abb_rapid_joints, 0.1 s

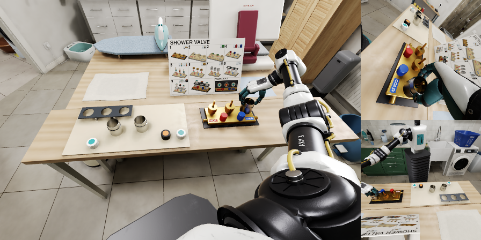R joints 39 59 44 81 -95 -86, 398 -626 88, 0 0 -100, 62 78 0, 48, tips 14 15 124, 24 78 125, 6 78 125, -10 43 56, -22 42 51. Torso joints 335. Base. Camera 80 -44 630, 54 -32 -78, -48 -88 2
MoveAbsJ [39.3,59.3,44.0,81.0,-95.4,-86.0], vmax, fine, tool0;
g_MoveTo 47.9;
Set_thumb [14.0,15.5,124.4];
Set_index [24.3,78.4,125.4];
Set_middle [6.3,78.4,125.3];
Set_ring [-9.9,42.7,55.6];
Set_little [-21.9,41.8,51.0];
Set_torso [335.2];
Set_base [0.0,0.0,0.0];

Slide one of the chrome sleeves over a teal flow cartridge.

MoveAbsJ [38.1,60.5,46.9,82.8,-95.8,-83.7], vmax, fine, tool0;
g_MoveTo 58.1;
Set_thumb [14.5,8.5,124.4];
Set_index [23.3,85.4,125.4];
Set_middle [6.3,85.4,125.3];
Set_ring [-10.0,42.3,57.4];
Set_little [-21.2,40.8,52.0];
Set_base [0.0,-0.1,0.0];
